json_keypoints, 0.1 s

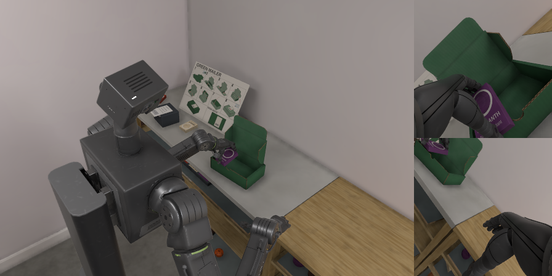R 418 -250 100, 17 5 -98, 95 25 17, 81, tips 13 -10 103, 18 89 104, 3 90 106, -10 90 102, -24 88 86. L 581 170 102, 25 0 -97, -97 1 -25, 81, tips 13 12 103, 18 -88 105, 4 -86 106, -11 -86 103, -23 -82 89. Base. Camera -227 -666 1053, 51 62 -59, 77 -63 0
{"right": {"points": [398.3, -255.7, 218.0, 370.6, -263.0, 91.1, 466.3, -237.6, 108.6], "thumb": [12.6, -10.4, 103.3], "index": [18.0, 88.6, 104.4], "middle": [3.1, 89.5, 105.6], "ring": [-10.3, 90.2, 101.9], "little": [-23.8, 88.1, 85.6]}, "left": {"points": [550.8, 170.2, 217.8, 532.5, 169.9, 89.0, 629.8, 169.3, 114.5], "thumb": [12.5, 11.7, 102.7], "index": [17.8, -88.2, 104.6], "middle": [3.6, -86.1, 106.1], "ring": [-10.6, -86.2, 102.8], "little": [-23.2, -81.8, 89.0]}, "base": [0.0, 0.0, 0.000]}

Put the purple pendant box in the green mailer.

{"right": {"points": [398.3, -255.8, 217.9, 370.7, -263.0, 91.0, 466.4, -237.6, 108.6], "thumb": [12.7, -10.3, 103.3], "index": [18.8, 89.2, 104.5], "ring": [-10.3, 90.1, 101.9], "little": [-23.8, 88.3, 85.7]}, "left": {"points": [585.7, 170.1, 217.7, 559.4, 167.1, 92.1, 649.2, 174.2, 106.2], "thumb": [11.5, -2.8, 106.1], "index": [17.6, -81.6, 106.4], "middle": [3.7, -81.7, 106.7], "ring": [-10.1, -84.3, 102.8], "little": [-23.3, -82.3, 88.2]}, "base": [0.0, -0.1, 0.000]}
